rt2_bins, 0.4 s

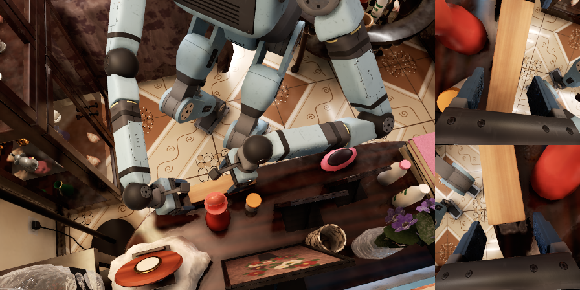R 599 182 53, -48 42 -76, 66 75 0, 73. L 488 279 97, 32 -28 -91, -65 -76 0, 68. Camera 754 428 1012, -34 -24 -91, -52 85 -3

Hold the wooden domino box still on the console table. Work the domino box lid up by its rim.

0 127 129 109 128 128 128 57 131 127 110 128 128 126 71
